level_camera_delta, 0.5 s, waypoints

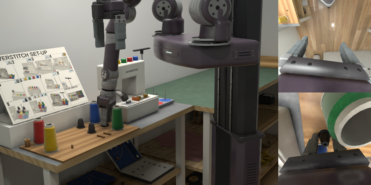R -168 507 1632, -13 99 4, -30 0 -95, 41. L -88 105 1089, 0 100 0, 63 0 -78, 94. Base. Camera 537, -1 23 97, 100 3 0

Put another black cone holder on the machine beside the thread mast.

R500500501500500500460 L500500500 B500500500
